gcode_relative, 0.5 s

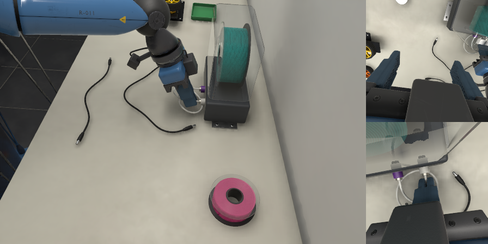R 553 -35 836, 40 0 -92, 0 -100 0, 3. L 556 184 1033, 0 0 -100, 0 -100 0, 94. Camera 546 -535 1297, -1 68 -73, 100 6 5

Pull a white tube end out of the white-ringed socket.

T1 G91 G1 X-10.5 Y-0.6 Z-0.3 A0.0 B0.0 C0.0 S29.9
T2 G91 G1 X-0.6 Y0.2 Z0.2
